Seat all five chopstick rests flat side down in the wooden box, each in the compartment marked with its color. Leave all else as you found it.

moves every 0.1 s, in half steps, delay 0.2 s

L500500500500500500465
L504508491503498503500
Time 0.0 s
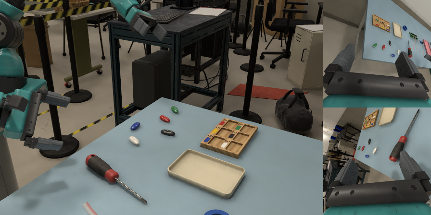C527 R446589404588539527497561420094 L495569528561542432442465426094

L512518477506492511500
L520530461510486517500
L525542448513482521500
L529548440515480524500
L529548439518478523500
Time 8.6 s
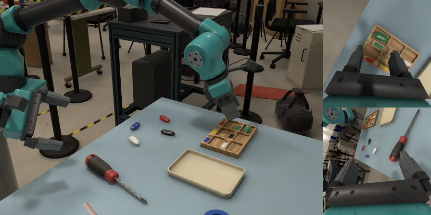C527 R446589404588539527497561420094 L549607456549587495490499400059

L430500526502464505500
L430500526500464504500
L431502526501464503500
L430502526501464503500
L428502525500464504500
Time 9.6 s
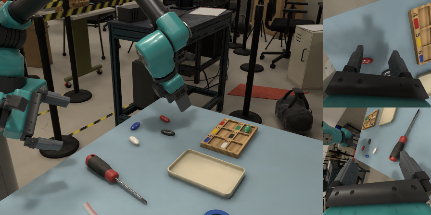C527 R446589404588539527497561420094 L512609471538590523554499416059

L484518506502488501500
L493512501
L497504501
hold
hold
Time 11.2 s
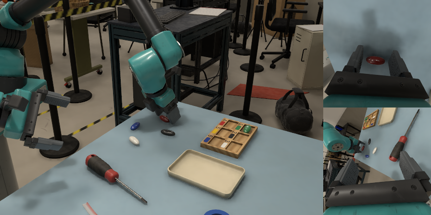C527 R446589404588539527497561420094 L506620472533590527563500422059

hold
hold
hold
L500482500500506500495
L504464500500514500500
L518454495500524500500
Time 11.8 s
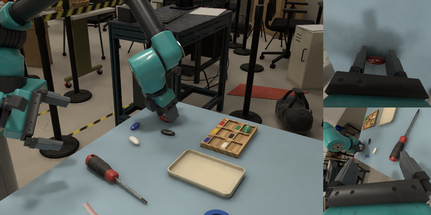C527 R446589404588539527497561420094 L506620472533590527562500422044

L534456489500532500500
L547466484498536499500
L556478481498538499500
L559488480500538500500
L560494478501538498500
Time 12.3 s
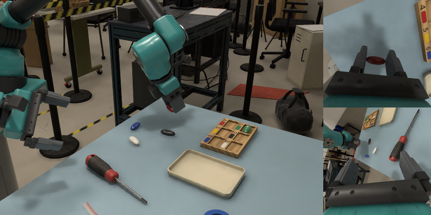C527 R446589404588539527497561420094 L515609470540590517539500408044

L562498479499538497500
L559500480498536499500
L562500479498536499500
L560502478498538499500
L562502479500538500500
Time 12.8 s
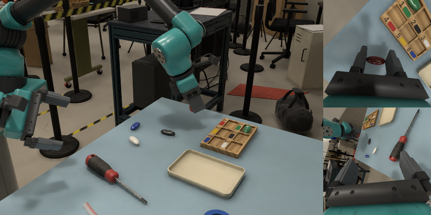C527 R446589404588539527497561420094 L531608464543590502504500400044

L560502478500536500500
L559504480498536499500
L559506480498538499500
L551510483498534499500
L542516484498528499500
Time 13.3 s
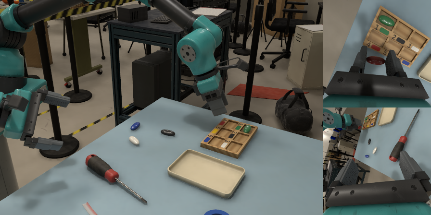C527 R446589404588539527497561420094 L548608458541590487469500405044

L527518488498520499500
L513518495500512500500
L505510498
hold
hold
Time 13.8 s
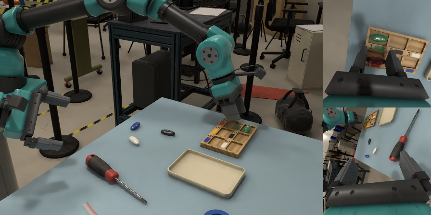C527 R446589404588539527497561420094 L556612455537590479450500413044

L499508502
L499516502
L497520501
L498518499
L500514500
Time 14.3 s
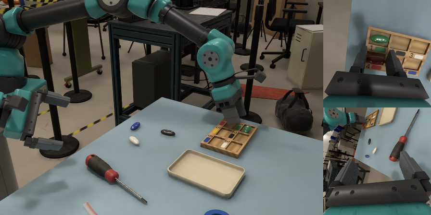C527 R446589404588539527497561420094 L556615455537590479451500413044

L499508502
L499502502
hold
hold
L500500500500500500510
L500500500500500500503
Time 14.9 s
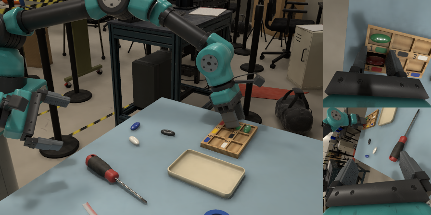C527 R446589404588539527497561420094 L556617456537590479451500413044

hold
hold
hold
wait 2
L500476500
R502500501499500502460 L496450505500498500540
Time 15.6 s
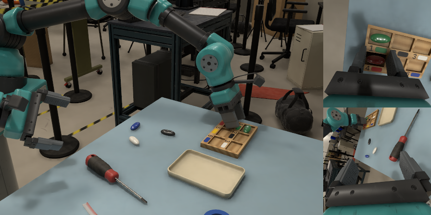C527 R446589404588539527497561420094 L556617456537590479451500413047

R509504509500498509460 L481432522500496500540
R520508520502496516460 L462430542500494500540
R531512529502496525460 L447440560500492500537
R539516535501498533464 L437460568500494500500
R544518539499500537500 L433472573500494500500
